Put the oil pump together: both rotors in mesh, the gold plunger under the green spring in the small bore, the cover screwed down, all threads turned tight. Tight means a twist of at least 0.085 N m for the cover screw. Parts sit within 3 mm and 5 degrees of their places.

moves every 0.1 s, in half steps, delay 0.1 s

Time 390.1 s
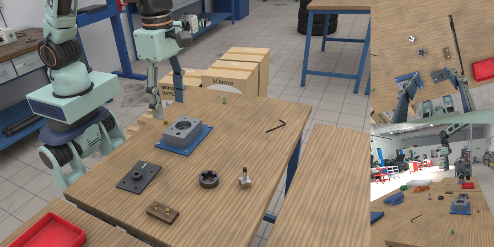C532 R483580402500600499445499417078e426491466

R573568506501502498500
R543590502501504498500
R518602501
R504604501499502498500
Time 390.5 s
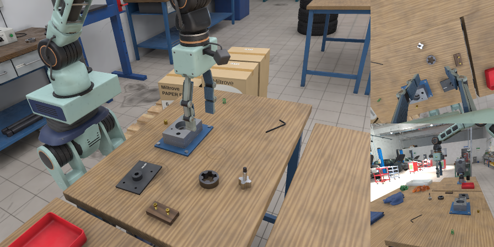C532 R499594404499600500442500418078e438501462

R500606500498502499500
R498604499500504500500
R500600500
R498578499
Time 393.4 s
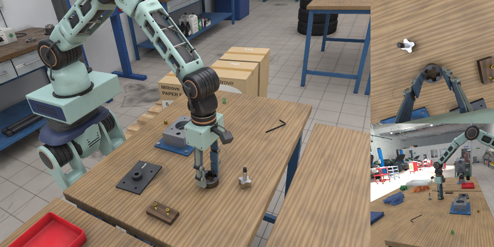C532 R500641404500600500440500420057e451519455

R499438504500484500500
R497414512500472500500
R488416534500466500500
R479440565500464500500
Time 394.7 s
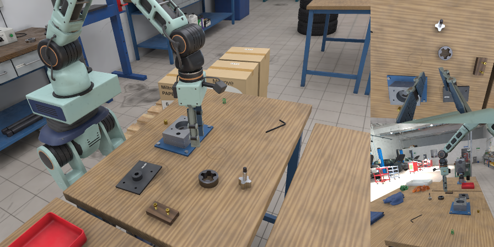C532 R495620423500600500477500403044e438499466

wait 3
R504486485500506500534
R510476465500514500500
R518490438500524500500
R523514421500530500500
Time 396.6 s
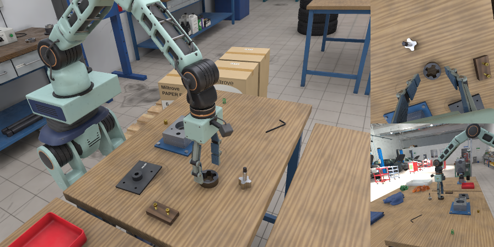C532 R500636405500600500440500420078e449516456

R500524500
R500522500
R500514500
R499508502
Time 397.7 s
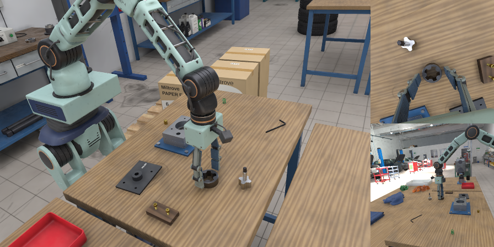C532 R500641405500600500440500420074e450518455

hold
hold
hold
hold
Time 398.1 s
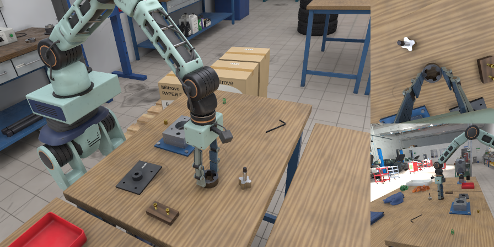C532 R500641405500600500440500420057e450518455

R500488500500498500500
R500466500500492500500
R499438504500484500500
R497416512500476500500
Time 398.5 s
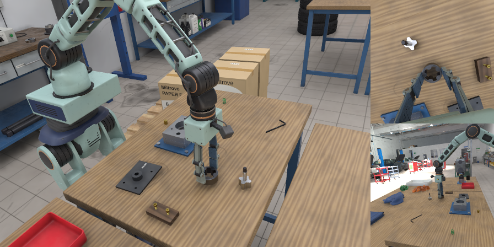C532 R500634405500600500445500416057e448514456

R490416535500470500500
R481440567500468500500
R475466588500466500500
R471484600500466500500
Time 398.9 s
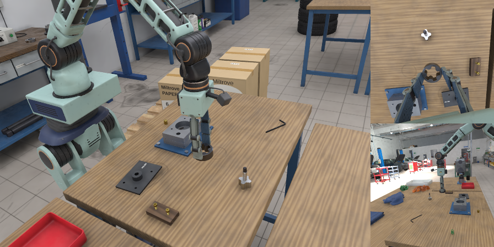C532 R497621415500600500464500407057e441504462

R469494599502466501500
R469498599501468502500
R471500602501468502500
R471498600502468501500
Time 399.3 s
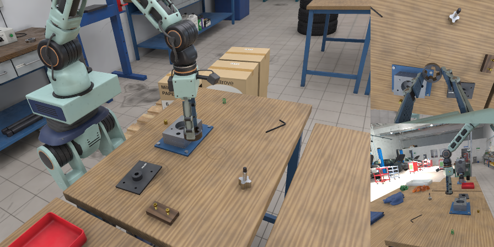C532 R490620438500600499489499401057e433494471

R471500596502468501500
R471506594502468501500
R477512579502474501500
R484520556500480500500
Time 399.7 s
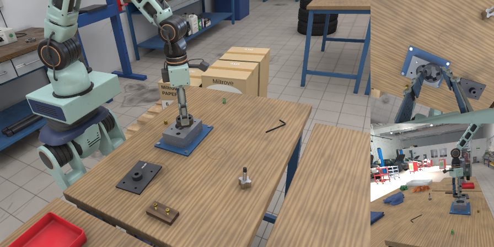C532 R484621459501600500513500401057e427489479

R491522531500486500500
R496518513501492502500
R499510502502496501500
R501506498
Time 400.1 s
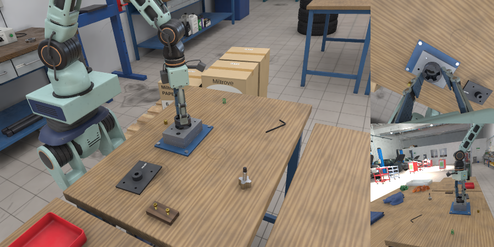C532 R482625465500600500523500403057e428489481

R498502499500500500500
hold
hold
hold
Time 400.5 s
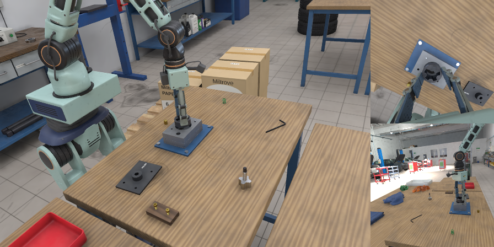C532 R482626465500600500523500403057e428489481

R500500500
R502504501500498500500
R502506501
R500506500
R500506500
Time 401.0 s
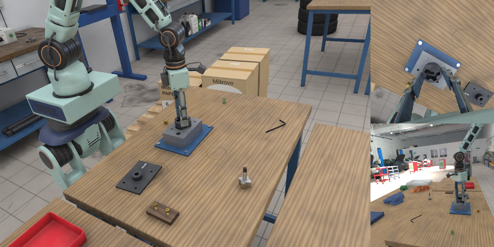C532 R482627465500600500524500403057e429490481

R500508500
R500508500
R500508500
R498510501
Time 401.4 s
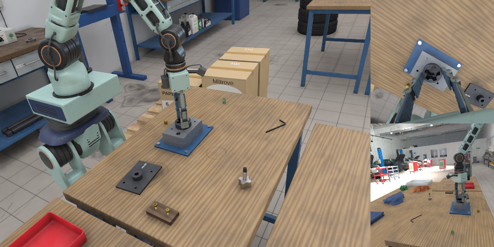C532 R483629465500600500524500403057e430490480

R500510500
R500506500
hold
hold
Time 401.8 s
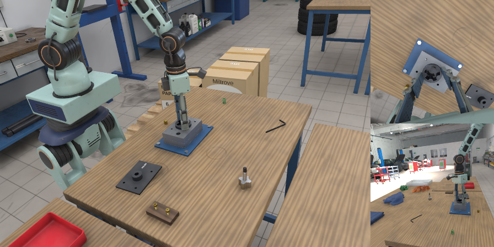C532 R482631465500600500524500403057e431491480

hold
R500500500500500500517
hold
hold
hold
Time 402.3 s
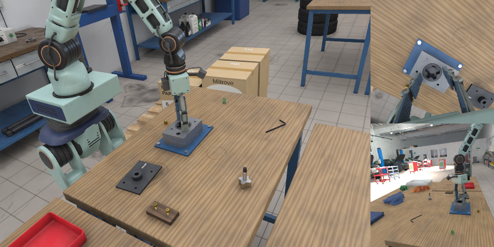C532 R482631465500600500524500403074e431491480

R500496500
R501478498
R504458493e478484512
R519448470
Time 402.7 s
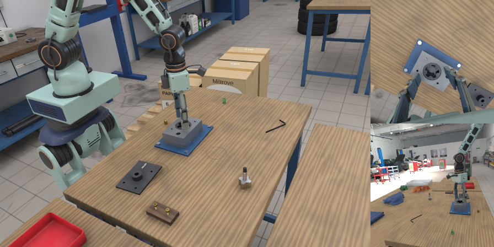C532 R483626464500600500524500403074e428489481

R536452446500502500500
R549470424
R555488418
R556498414
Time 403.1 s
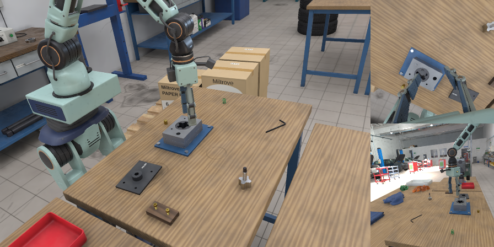C532 R491619452500600500523500403074e429490478

R555500416
R556500414499502498500
R556502412
R556502414
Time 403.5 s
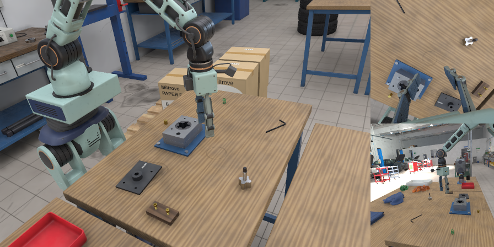C532 R503618433500600500522500402074e438499469

R556500414500502500500
R556500414
R555502416
R552506419
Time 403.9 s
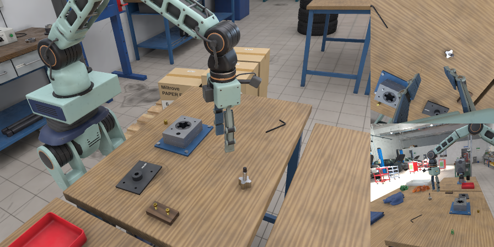C532 R515619414499600501521501402074e447512458

R548510426499502498500
R537518444
R525522463
R513518483
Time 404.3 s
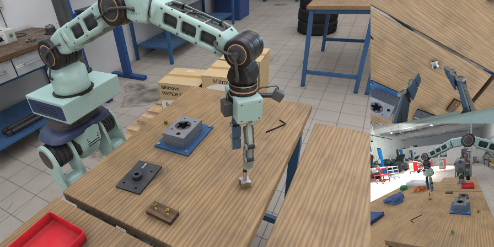C532 R524622400499600501520501402074e454530448

R505512495
R502508501
hold
R500502500
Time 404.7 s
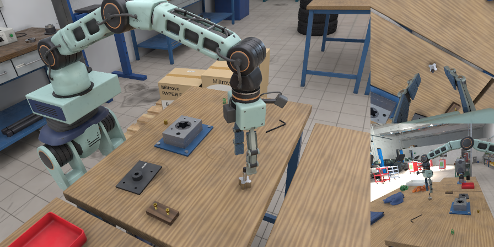C532 R525624399500600500520500402074e455535447

hold
hold
hold
R501518498500500500460
R499536496500500500460
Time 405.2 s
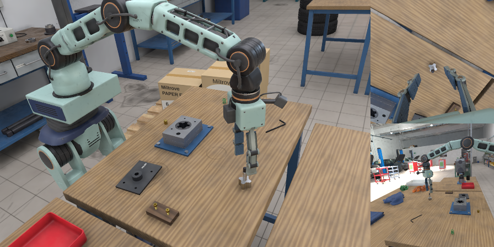C532 R525625399500600500520500402074e455534447

R499542496500500500460
R501536498498500499467
R499526502
R499516502
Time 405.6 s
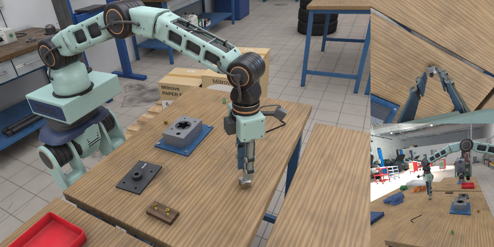C532 R525634398500600500520500402030e456538446

R500508500
hold
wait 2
R500500500500500500470
hold
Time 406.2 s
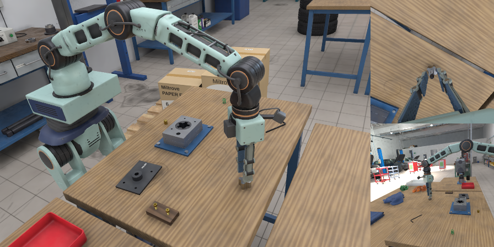C532 R525635398500600500520500402030e456539446

hold
hold
hold
hold
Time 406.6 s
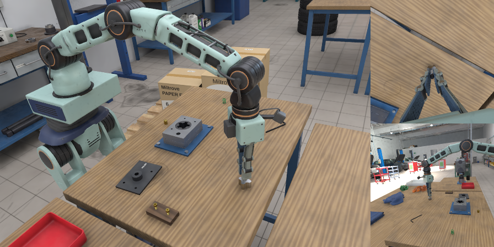C532 R525635398500600500520500402012e456539446

R500496500
R500474500
R500448500
R493422509
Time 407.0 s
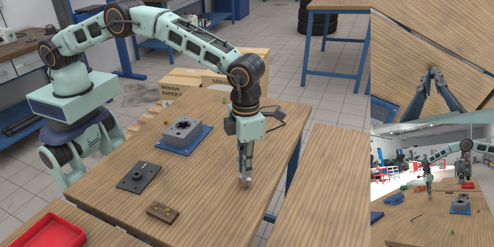C532 R525631398500600500520500402011e456538446

R485412523
R469428551
R453456578
R444480592
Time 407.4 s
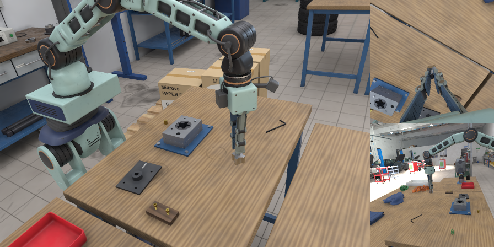C532 R520616406500600499520499402011e451523451

R442492594e462422560
R440500595
R440500595
R440498595501498502500
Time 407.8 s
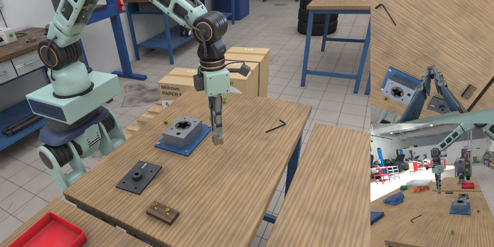C532 R506614429501600499520499402011e439500467

R440498593
R442500594
R443500592
R443502590
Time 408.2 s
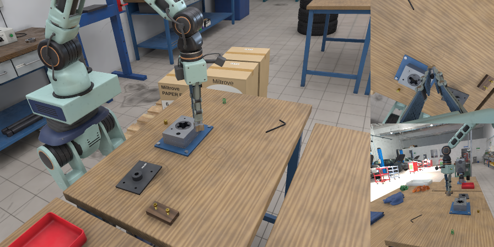C532 R493614449501600499521499402011e429490477

R444506586
R458514567
R472522546
R487522523
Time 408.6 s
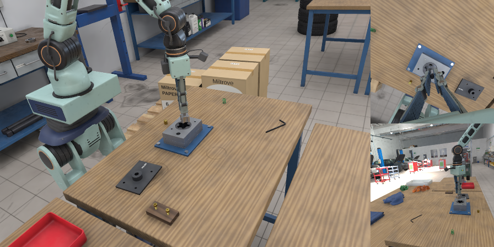C532 R484617464501600499521499402011e423486482

R496516507
R498510501
hold
R500500500
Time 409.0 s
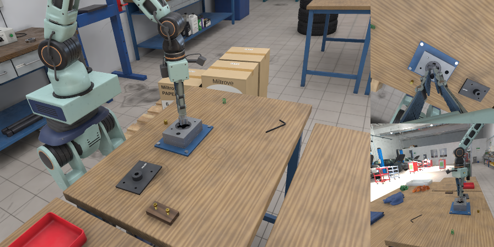C532 R483620466500600500521500402011e424487483

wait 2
R501500498500498500500
R501504498
R502506499
R502506501
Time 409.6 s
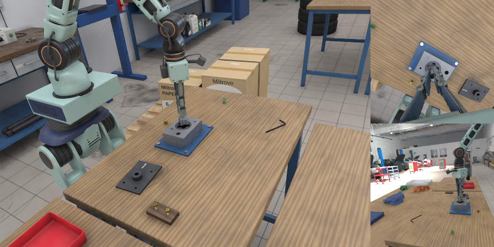C532 R483621465500600500522500402011e425487482

R500508500
R498508499
R498508499
R500510500500498500500
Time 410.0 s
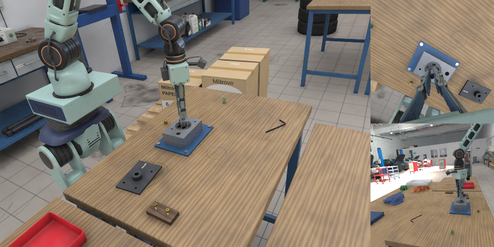C532 R483623465500600500522500402011e426488482

R500510500
R500510500
R500510500
R500510500
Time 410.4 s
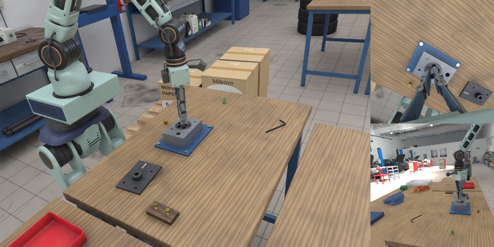C532 R483625465500600500523500403011e428489482

R500508500500498500500
R500508500
R500506500
hold
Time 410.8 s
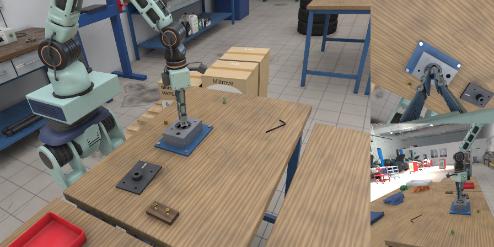C532 R483627465500600500524500403011e429490481

hold
hold
R500500500500500500519
hold
hold
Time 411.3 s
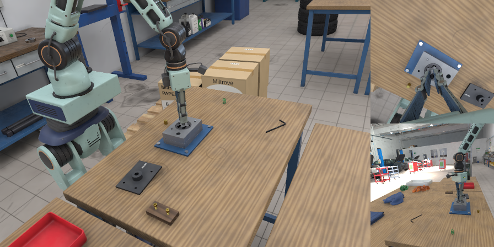C532 R483628465500600500524500403011e429490481

hold
hold
hold
R500488500
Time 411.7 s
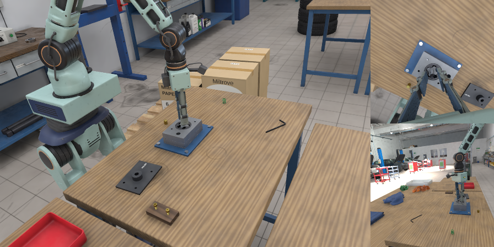C532 R483628465500600500524500403031e429490481

R500468500
R497444503
R490426512
R474434532
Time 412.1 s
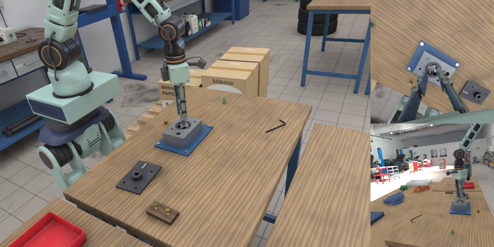C532 R483619466500600500524500403031e421485483

R454464560
R443490577
R438500580
R442518573
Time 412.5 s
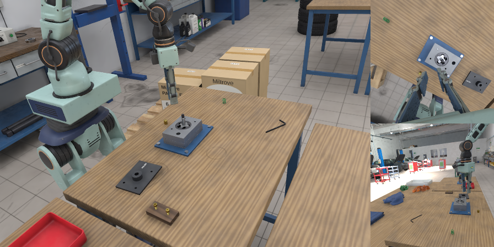C532 R473612479500600500524500403031e408480489

R454548558
R473572538
R487582517
R497574503
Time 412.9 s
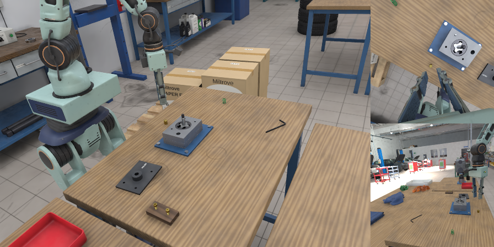C532 R464623490500600500524500403031e415482491

R500558500500498500500
R500540500
R500522500
R500512500
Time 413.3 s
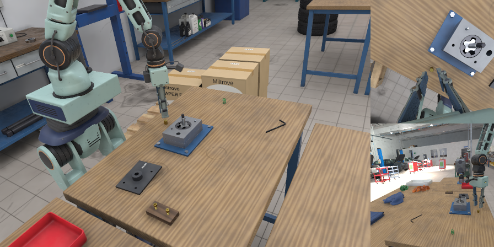C532 R464634491500600500525500403031e424486491

hold
R500502500
hold
hold
hold
